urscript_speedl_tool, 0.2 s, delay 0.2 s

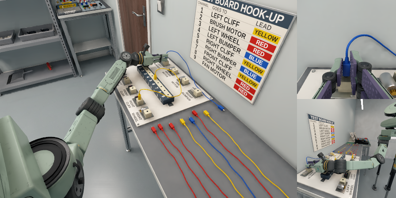R 73 524 971, 90 18 41, 42 0 -91, 12. Base. Camera 593, -3 66 75, 100 4 0

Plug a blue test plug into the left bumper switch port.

speedl(in_tool([0.042, 0.002, -0.008, 0.00, 0.00, 0.00]), a=5)
rq_move(255)
set_base([0.000, 0.000, 0.00])
